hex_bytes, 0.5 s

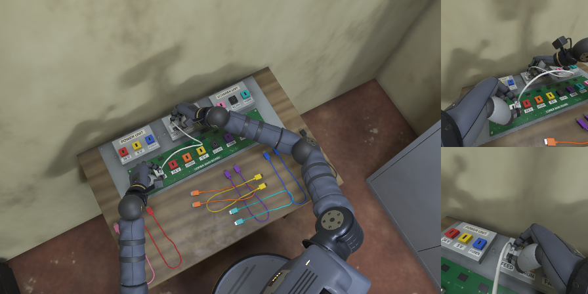R -129 1425 618, -47 85 -24, -50 -3 87, 2, tips 18 35 123, 16 60 125, 6 45 63, -10 43 56, -22 42 51. L -163 1343 410, 49 83 27, 47 1 -88, 3, tips 15 -34 124, 16 -59 125, 7 -45 63, -10 -43 56, -22 -41 51. Base. Camera 1489, 2 94 35, 100 -3 0

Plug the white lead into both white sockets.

7EE80582D8147CC7F8FFF800800800800800800800800800800800800800800800800800800800800800FFF8107FD7F9800800800800800800800800800800800800800800800
